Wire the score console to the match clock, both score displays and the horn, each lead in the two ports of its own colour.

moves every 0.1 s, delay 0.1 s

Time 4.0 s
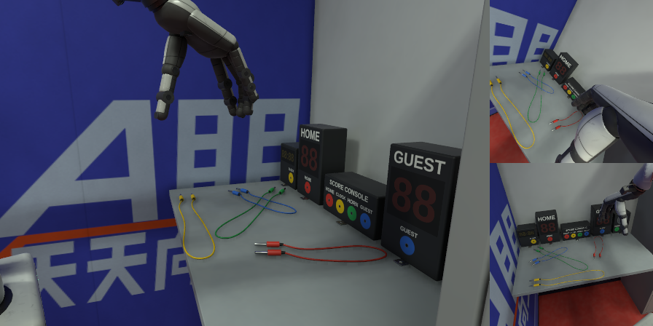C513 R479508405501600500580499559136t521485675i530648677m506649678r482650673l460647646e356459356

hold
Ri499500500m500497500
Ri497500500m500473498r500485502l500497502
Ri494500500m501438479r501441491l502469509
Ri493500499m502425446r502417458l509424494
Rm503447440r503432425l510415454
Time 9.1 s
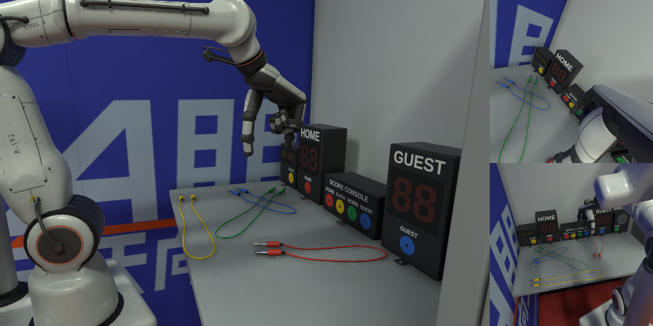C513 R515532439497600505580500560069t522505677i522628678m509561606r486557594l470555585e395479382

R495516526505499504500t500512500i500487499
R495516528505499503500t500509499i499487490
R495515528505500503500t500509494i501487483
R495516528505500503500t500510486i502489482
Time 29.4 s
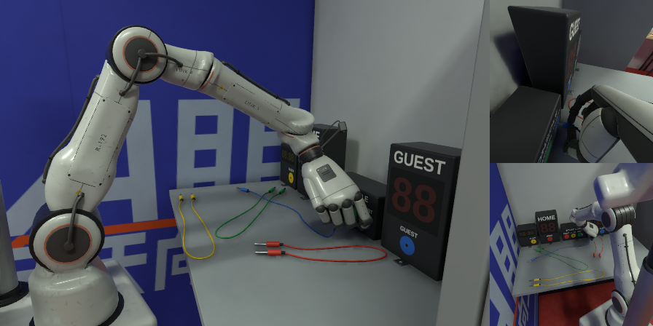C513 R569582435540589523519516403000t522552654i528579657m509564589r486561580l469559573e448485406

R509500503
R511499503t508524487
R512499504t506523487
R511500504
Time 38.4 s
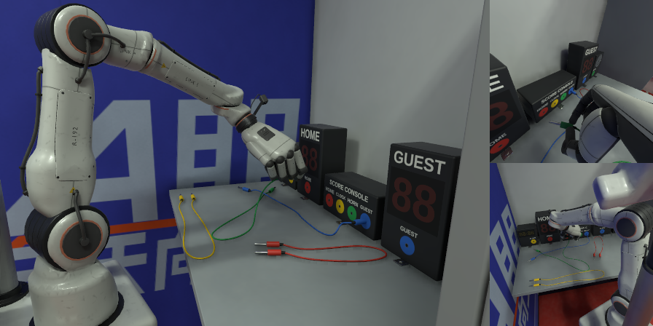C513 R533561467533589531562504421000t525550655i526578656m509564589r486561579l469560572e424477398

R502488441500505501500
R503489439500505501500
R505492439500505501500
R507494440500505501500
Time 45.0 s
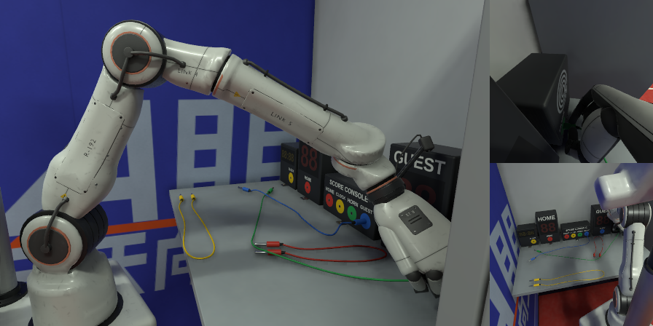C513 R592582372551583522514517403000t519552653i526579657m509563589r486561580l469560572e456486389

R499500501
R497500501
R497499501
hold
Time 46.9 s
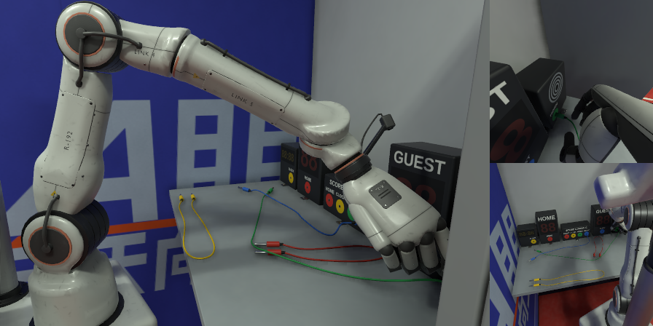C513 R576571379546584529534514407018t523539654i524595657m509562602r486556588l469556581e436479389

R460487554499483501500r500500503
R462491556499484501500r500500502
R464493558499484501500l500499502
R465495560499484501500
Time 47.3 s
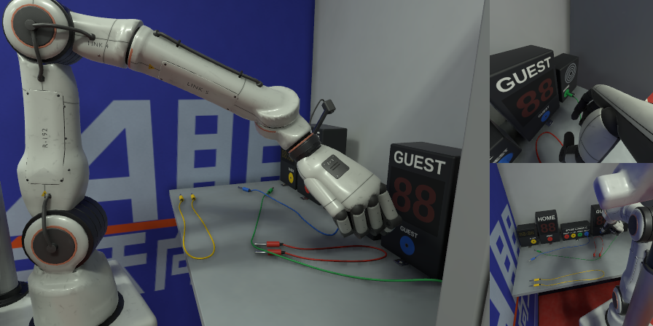C513 R559565401538585536555511417018t524539654i524594657m509562605r486557593l470556583e416476389

R467496559499484501500
R467498561499484501500
R467499562499484501500l501500500
R469500561500485501500
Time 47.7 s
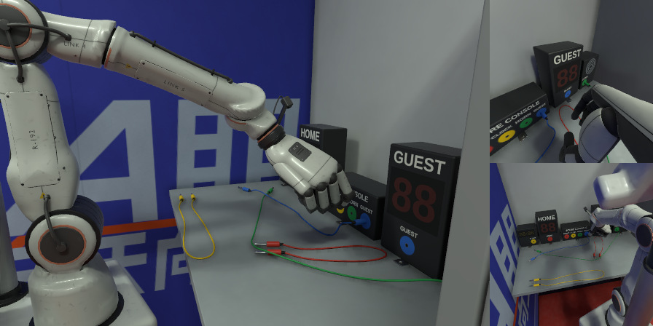C513 R544563427530587540572508431018t524539654i524594657m509562605r486557594l469555585e407477385

R470502561500485501500
R470504562500485501500
R471505563500484500500
R472505563500484500500
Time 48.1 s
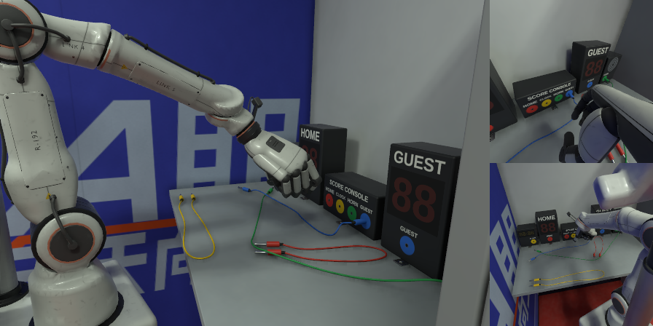C513 R532564450522587543583506445018t524539654i524594657m509562605r486557594l470555585e407477382

R472506563500484500500
R472508563499484500500
R474510563500484500500
R475513563500484500500
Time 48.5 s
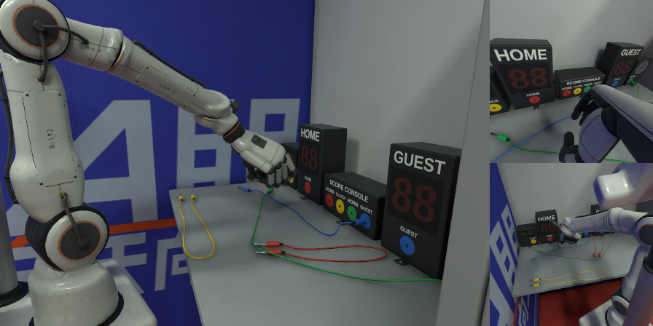C513 R518567481512589545594504467018t524539654i524594657m509562605r486557594l470555585e413476386

R476516563500484499500
R477518562500483499500
R481522557500483499500
R485523548501484499500
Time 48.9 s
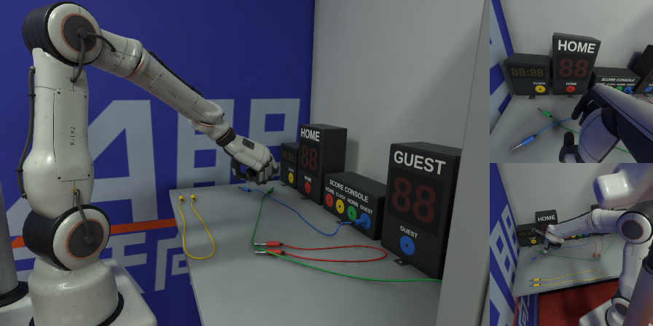C513 R507574508503590544599502490018t524539654i524594657m509562605r486557594l470555585e421477398

R491520534501488499500
R496514520501492500500
R499508509
R500502502502498500500
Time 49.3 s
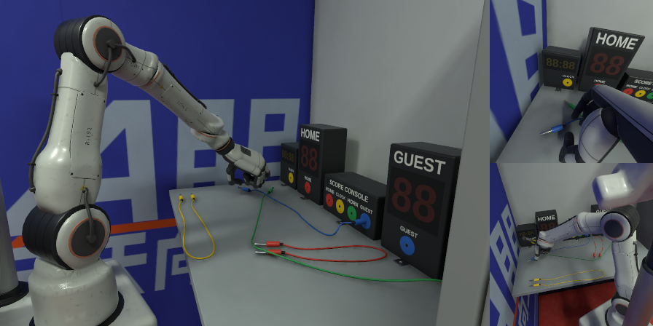C513 R502582523496590543600501508018t524539654i524594657m509562605r486557594l470555585e427479409

hold
hold
hold
hold
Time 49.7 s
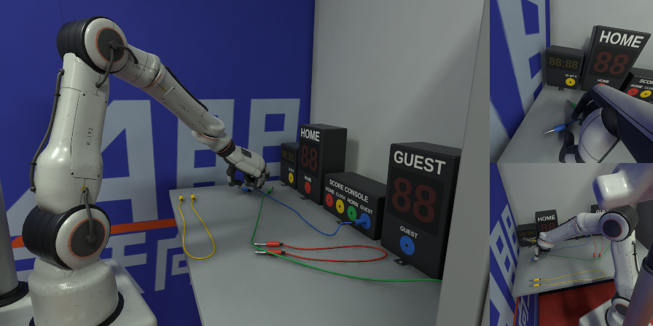C513 R502583524495590544600501510018t524539654i524594657m509562605r486557594l470555585e427480409

R501499499
R502499498
hold
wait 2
R502504509499500499500
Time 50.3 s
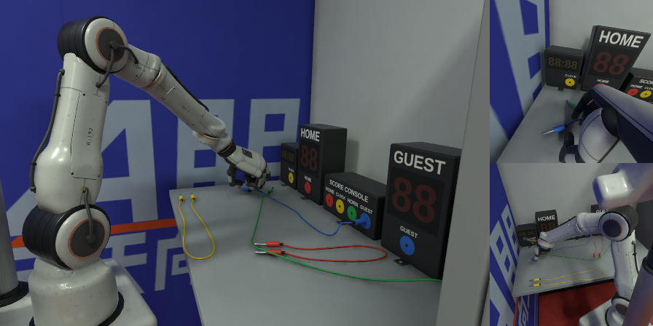C513 R502583524495589544600501510018t524539654i524594657m509562605r486557594l470555585e427480409

R503510517
R500513516
R497509508
R496506502
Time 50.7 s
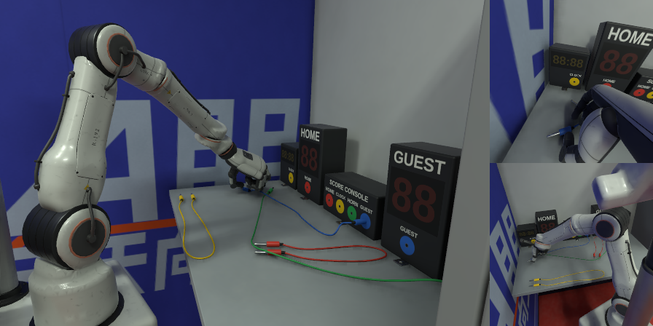C513 R503586529496590543600500510018t524539654i524594657m509562605r486557594l470555585e430481415

R498505500t500503500i500497500
R499504499t500505500i500495500
R500502499i501495500
R500502499i501495500
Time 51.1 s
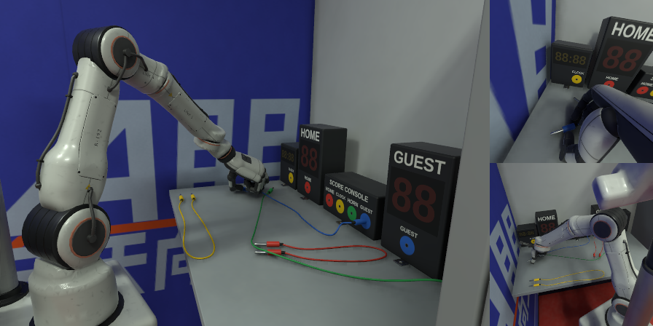C513 R502590530496590543600500510014t524541654i524591657m509562605r486557594l470555585e430482416

R500502499t500502500i501495500
Rt500502500i500495500
Rt500503500i500495500
Rt500503500i500495500
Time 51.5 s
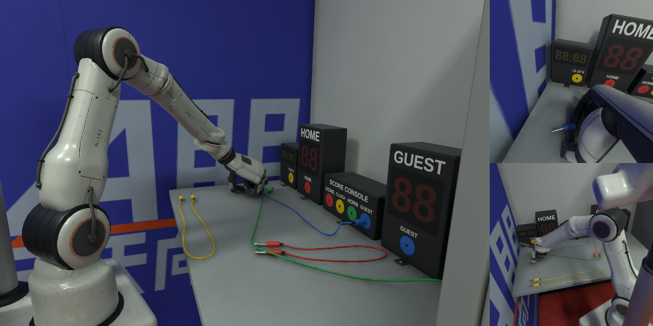C513 R502591530496590543600500510007t524545654i525585657m509562605r486557594l470555585e431482417

Rt500504500i500500499
Rt501500500
Rt501501499i501496499m500500499r500500499l500500499
R500497499t500503498i501494498m500499495r500500496l501500496
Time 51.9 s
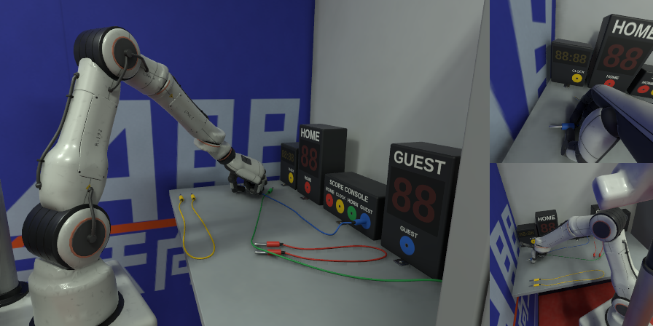C513 R502591530496590543600500510004t524548655i525584656m509562605r486557594l470555585e431482417

R500495499t500502499i501495499
R500492499t500503499i500496499m500500495r500500496l501501496
R500490498m500500495r500500496l501501496
R500482495500504500500t500504499r500500496
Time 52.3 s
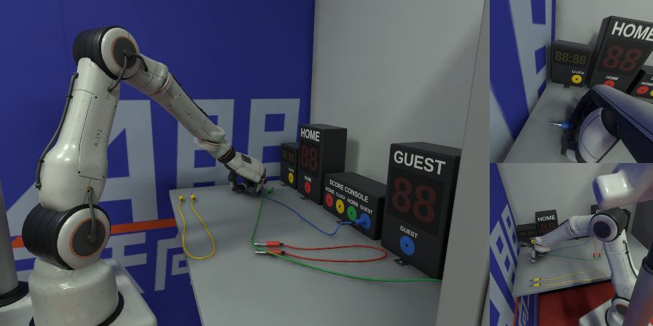C513 R502589530496590543600500510001t525548654i526579656m509561600r486557590l470556580e430482416

R501475490500508501500i501497499m500500496r500501496l500501497
R504468478500512501500t500505499i501496499m500500496r500501496l500501497
R507465465500515501500t500505498i501495498m500500496r499501496l500501497
R509468455500516502500t500506498m500501496r499501497l500501497
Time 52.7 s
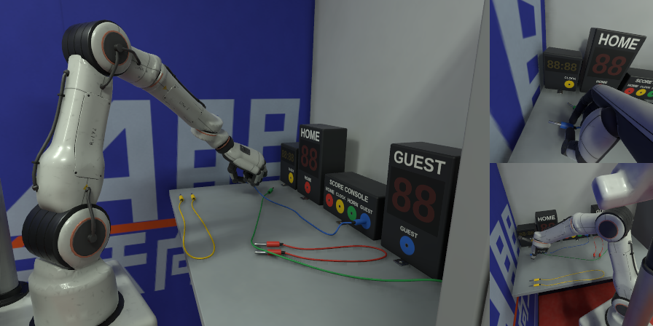C513 R503580526500590544600501499000t525549654i526579656m509562594r486557585l470557576e427480411

R511473449500516502500t500506497i501494497r499501497
R513479445499515502500t500507497i501493497m500502498r500502498l500501498
R514484445499514502500m500502498l500501499
R515487444499514502500t500508497i501493497r500502499
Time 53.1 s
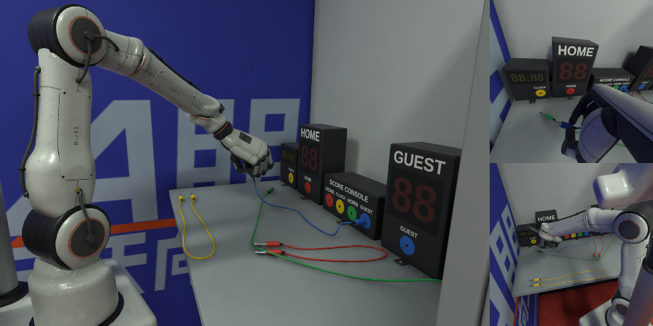C513 R508568505508590544597503476000t525550654i526578656m509563590r486559581l469558573e421477397

R515490443499514502500r499502499
R515493443499514501500
R516496442500514501500
R517498442500513501500
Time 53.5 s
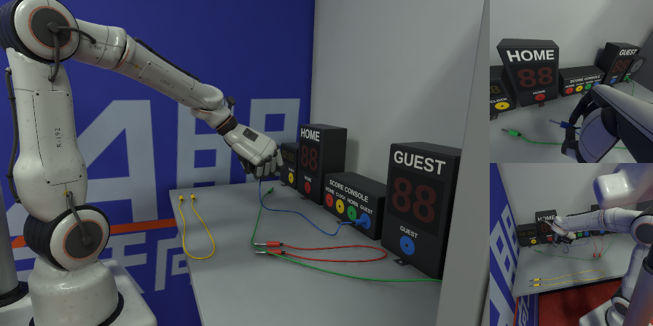C513 R515564481514590542590506457000t525550655i526578657m509564589r485561580l469559572e414476386

R518499443499513501500
R518501444499514501500
R518504444499514501500
R519506444500514501500
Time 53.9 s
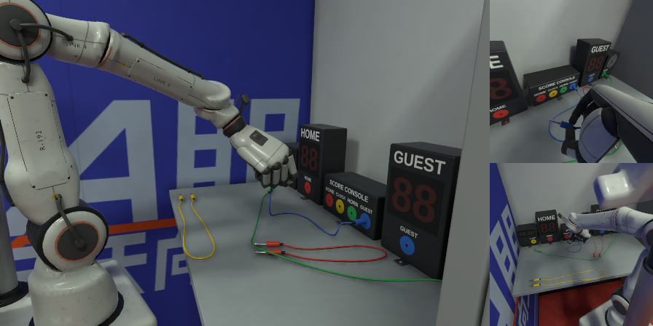C513 R521563460519589540582508443000t525550655i526578657m509564589r485561580l469559572e407477381

R520508445500514501500
R522510446499514501500
R523511447499514501500
R524513447500515501500
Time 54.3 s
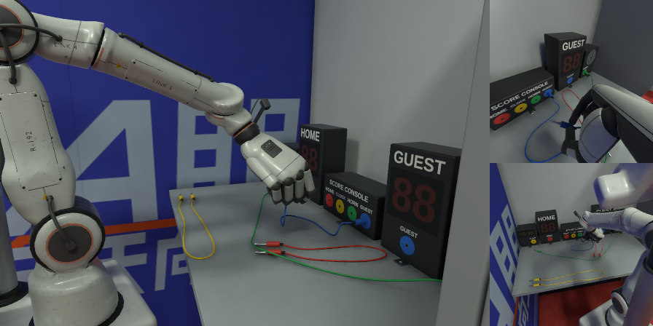C513 R530566436525589537569511428000t525550655i526578657m509564589r485561580l469559572e404477382

R525514448500515500500
R528516451500516500500
R531518454500516500500
R535520460500516501500
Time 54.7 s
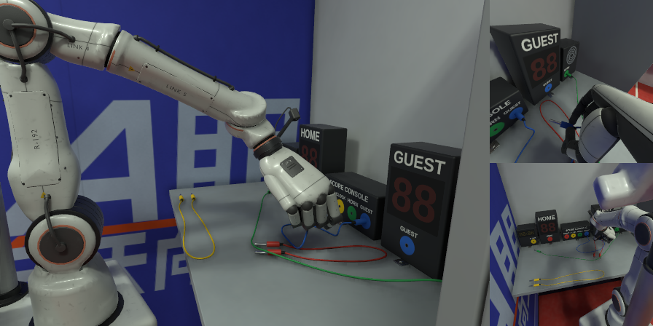C513 R542572411531589533550514415000t525550655i526578657m509564589r485561580l469559572e410476387

R538520467500517500500
R536517481499515500500
R529512493499512500500
R520506499499508499500
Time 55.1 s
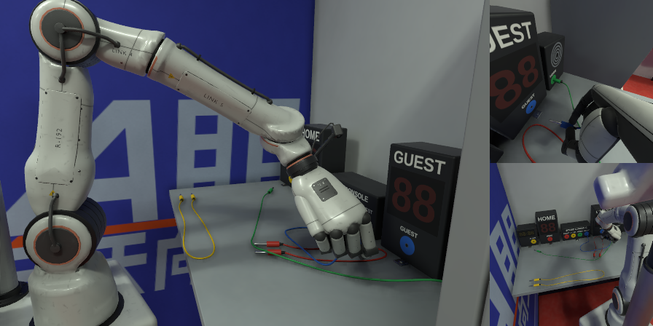C513 R556580398535589527532516407000t525550655i526578657m509564589r485561580l469559572e429477391

R511502501
hold
R501499501
hold
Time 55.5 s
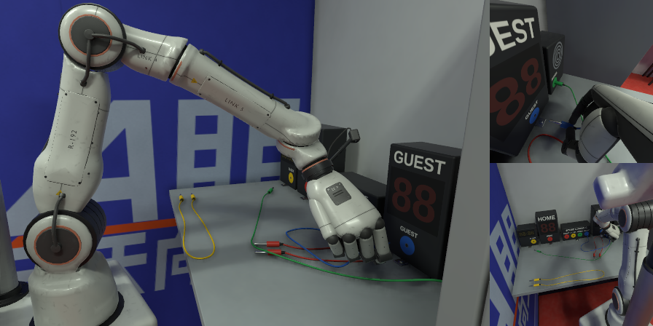C513 R564582397538590523523515404000t525550655i526578657m509564589r485561580l469559572e436479393

hold
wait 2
R499499500
R498499500
hold
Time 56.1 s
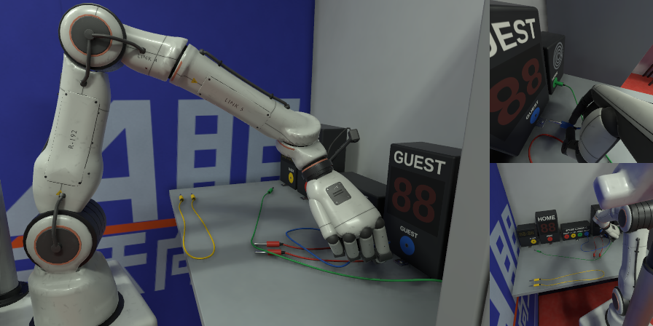C513 R564582398538589523523515404000t525550655i526578657m509564589r485561580l469559572e436479393

hold
hold
R493491495499500499500
R486481489497500499500
R481466481496500498500
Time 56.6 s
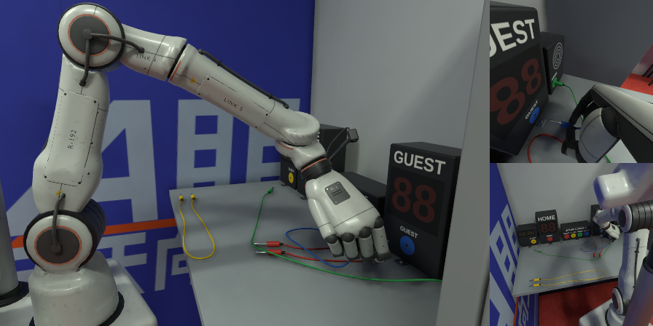C513 R563581397539589523523514404000t525550655i526578657m509564589r485561580l469559572e434478393

R480460474495500498500
R478473464495500498500
R479498458495500499500
R483526463495500499500
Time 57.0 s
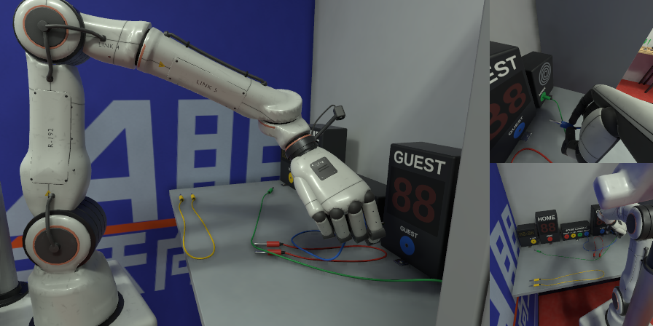C513 R555567386542589517524507403000t525550655i526578657m509564589r485561580l469559572e420476389

R488544473496500499500
R493545483
R496533491498501500500
R497522496
